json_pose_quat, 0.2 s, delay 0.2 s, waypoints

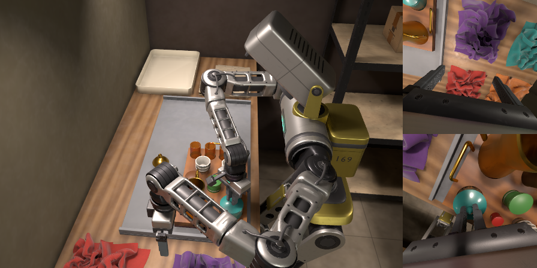R 252 91 105, 0 0 -100, 71 -71 0, 15. L 420 340 252, 0 0 -100, 0 100 0, 110. Base. Camera 274 881 1063, 8 -76 -65, -99 -10 0
{"right": {"position": [0.252, 0.091, 0.105], "rotation": [0.000, 0.924, 0.382, 0.000], "gripper": 0.015}, "left": {"position": [0.420, 0.340, 0.252], "rotation": [0.000, -0.001, 1.000, 0.000], "gripper": 0.110}, "base": [0.000, 0.000, 0.000]}

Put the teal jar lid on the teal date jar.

{"right": {"position": [0.252, 0.091, 0.101], "rotation": [0.000, 0.924, 0.383, 0.001], "gripper": 0.008}, "left": {"position": [0.420, 0.341, 0.253]}, "base": [-0.001, 0.000, 0.000]}
